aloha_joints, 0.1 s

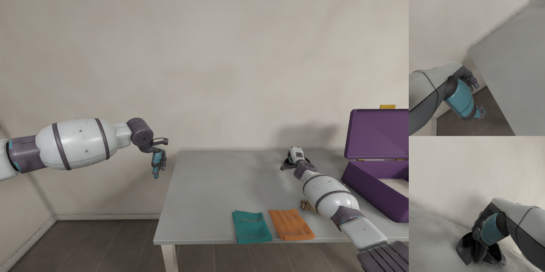R joints 79 32 -29 45 -36 -17 79, 1084 -579 856, 69 -27 -67, 63 -24 74, 0, tips 21 53 151, 30 66 154, 6 64 153. L joints 120 48 -94 95 69 -68 50, 828 221 943, -17 0 -99, -99 3 17, 56, tips 21 -20 153, 30 -96 154, 6 -97 154. Torso joints 407. Base. Head 0 24. Camera 239 0 1392, 91 0 -41, 0 -100 0
[2.096, 0.838, -1.637, 1.662, 1.209, -1.187, 0.877, 0.47, 0.021, -0.020, 0.153, 0.030, -0.096, 0.154, 0.006, -0.097, 0.154, 1.379, 0.560, -0.500, 0.791, -0.623, -0.289, 1.374, 0.00, 0.021, 0.053, 0.151, 0.030, 0.066, 0.154, 0.006, 0.064, 0.153, 0.407, 0.000, 0.000, 0.000, 0.000, 0.420]

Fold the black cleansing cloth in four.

[2.096, 0.839, -1.637, 1.663, 1.209, -1.187, 0.878, 0.47, 0.021, -0.020, 0.153, 0.030, -0.096, 0.154, 0.006, -0.097, 0.154, 1.430, 0.657, -0.673, 0.883, -0.286, -0.359, 1.217, 0.00, 0.024, 0.073, 0.143, 0.029, 0.052, 0.148, 0.007, 0.058, 0.150, 0.407, 0.000, 0.000, 0.000, -0.001, 0.421]
